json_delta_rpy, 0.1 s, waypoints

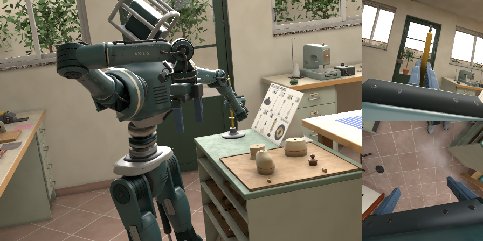R 392 -345 416, 0 0 -100, 0 100 0, 110. L 21 861 264, -54 70 47, 79 61 0, 11. Base. Camera 952 -1380 714, -48 85 -24, 88 47 -11

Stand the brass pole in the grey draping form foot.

{"right": {"position": {"x": -0.2, "y": -0.2, "z": -0.2}}, "left": {"position": {"x": 0.7, "y": -0.5, "z": -3.0}, "rotation": {"roll": 0.2, "pitch": 0.1, "yaw": 0.5}, "grip": 0.40}, "base": {"forward": -0.2, "left": 0.1, "turn_left": 0.0}}
